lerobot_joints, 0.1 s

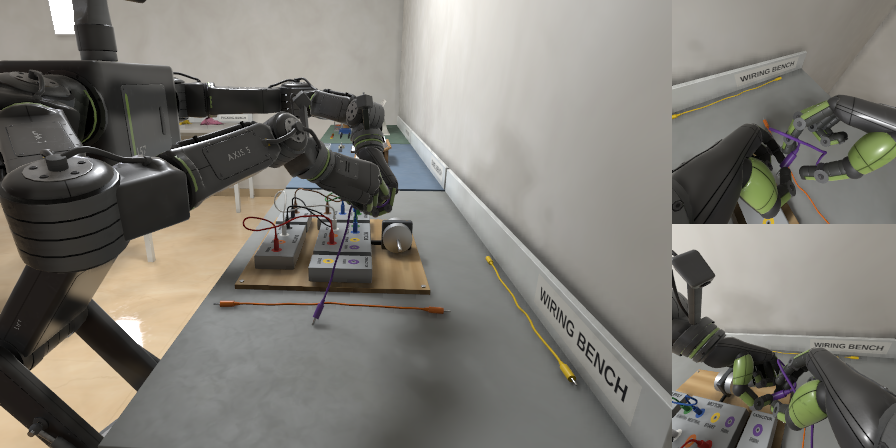R joints 70 50 -72 116 50 -47 91, 515 -61 199, 7 69 -72, 100 -6 5, 22, tips 15 29 124, 24 65 125, 6 66 125, -10 40 66, -21 39 60. L joints 89 24 -94 80 107 -52 49, 514 -43 165, -50 -49 -72, -87 33 38, 0, tips 19 -36 106, 18 -59 108, 7 -45 63, -10 -43 56, -22 -42 51. Torso joints 415. Base. Camera 518 -798 407, -6 94 -33, 100 6 0
{"right_j1.pos": 70.0, "right_j2.pos": 50.3, "right_j3.pos": -72.4, "right_j4.pos": 116.5, "right_j5.pos": 50.0, "right_j6.pos": -47.1, "right_j7.pos": 91.2, "right_grip.pos": 23, "right_thumb_x.pos": 14.9, "right_thumb_y.pos": 28.5, "right_thumb_z.pos": 124.3, "right_index_x.pos": 23.8, "right_index_y.pos": 65.2, "right_index_z.pos": 125.3, "right_middle_x.pos": 6.5, "right_middle_y.pos": 65.6, "right_middle_z.pos": 125.0, "right_ring_x.pos": -9.6, "right_ring_y.pos": 40.0, "right_ring_z.pos": 66.0, "right_little_x.pos": -21.4, "right_little_y.pos": 39.1, "right_little_z.pos": 60.1, "left_j1.pos": 89.5, "left_j2.pos": 24.1, "left_j3.pos": -93.6, "left_j4.pos": 80.1, "left_j5.pos": 106.7, "left_j6.pos": -52.3, "left_j7.pos": 49.3, "left_grip.pos": 0, "left_thumb_x.pos": 18.9, "left_thumb_y.pos": -36.5, "left_thumb_z.pos": 105.7, "left_index_x.pos": 18.1, "left_index_y.pos": -58.5, "left_index_z.pos": 108.4, "left_middle_x.pos": 6.5, "left_middle_y.pos": -44.6, "left_middle_z.pos": 62.9, "left_ring_x.pos": -10.0, "left_ring_y.pos": -43.0, "left_ring_z.pos": 55.8, "left_little_x.pos": -21.9, "left_little_y.pos": -41.6, "left_little_z.pos": 50.8, "t1.pos": 414.9, "forward.pos": 0.0, "left.pos": 0.0, "turn_left.pos": 0.0}

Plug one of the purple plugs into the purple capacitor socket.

{"right_j1.pos": 70.0, "right_j2.pos": 50.3, "right_j3.pos": -72.4, "right_j4.pos": 116.4, "right_j5.pos": 50.1, "right_j6.pos": -47.2, "right_j7.pos": 91.2, "right_grip.pos": 23, "right_thumb_x.pos": 15.0, "right_thumb_y.pos": 28.6, "right_thumb_z.pos": 124.3, "right_index_x.pos": 23.3, "right_index_y.pos": 65.0, "right_index_z.pos": 125.4, "right_middle_x.pos": 6.5, "right_middle_y.pos": 65.6, "right_middle_z.pos": 126.0, "right_ring_x.pos": -9.7, "right_ring_y.pos": 40.3, "right_ring_z.pos": 66.1, "right_little_x.pos": -21.2, "right_little_y.pos": 39.2, "right_little_z.pos": 60.1, "left_j1.pos": 89.5, "left_j2.pos": 24.1, "left_j3.pos": -93.6, "left_j4.pos": 80.1, "left_j5.pos": 106.7, "left_j6.pos": -52.3, "left_j7.pos": 49.2, "left_grip.pos": 0, "left_thumb_x.pos": 18.9, "left_thumb_y.pos": -45.5, "left_thumb_z.pos": 101.7, "left_index_x.pos": 20.1, "left_index_y.pos": -48.6, "left_index_z.pos": 102.4, "left_middle_x.pos": 6.6, "left_middle_y.pos": -44.3, "left_middle_z.pos": 63.0, "left_ring_x.pos": -10.1, "left_ring_y.pos": -43.2, "left_ring_z.pos": 55.7, "left_little_x.pos": -21.5, "left_little_y.pos": -41.6, "left_little_z.pos": 50.7, "t1.pos": 414.9, "forward.pos": 0.0, "left.pos": -0.1, "turn_left.pos": 0.0}
